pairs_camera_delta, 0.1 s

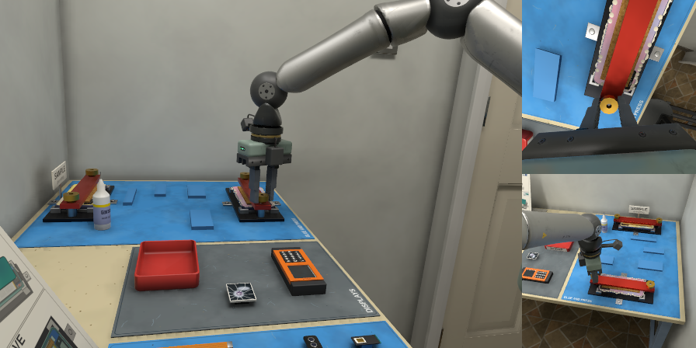R 2 47 835, -6 97 24, 82 -9 56, 29. Base. Camera 299, 6 -97 -24

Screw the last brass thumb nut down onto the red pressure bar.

position x=-1 y=+0 z=-1 rotation rx=-1.8 ry=+27.6 rz=+6.8 grip=-5 | base forward=+0 left=+0 turn_left=+0.0
